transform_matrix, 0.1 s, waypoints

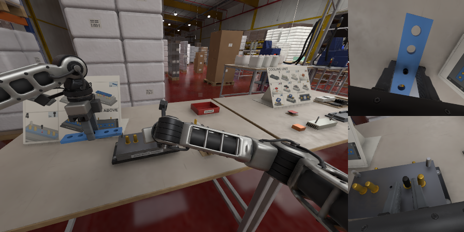R 553 27 929, 79 22 -58, 27 -96 0, 20. L 515 235 974, 0 0 -100, 98 19 0, 40. Base. Head -5 27. Camera 132 -8 1219, 89 -8 -45, -9 -100 0
right matrix: 0.555 0.266 0.788 0.553 0.157 -0.964 0.215 0.027 0.817 0.004 -0.577 0.929; gripper: 0.020
left matrix: -0.186 0.983 0.003 0.515 0.983 0.186 -0.003 0.235 -0.003 0.002 -1.000 0.974; gripper: 0.040
base: 0.000 0.000 0.000
head: -0.087 0.467

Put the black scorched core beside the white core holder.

right matrix: 0.553 0.267 0.789 0.571 0.156 -0.964 0.217 0.032 0.818 0.003 -0.575 0.917
left matrix: -0.180 0.984 0.004 0.515 0.984 0.180 -0.004 0.235 -0.004 0.003 -1.000 0.975; gripper: 0.030
base: 0.000 0.000 -0.001
head: -0.101 0.473
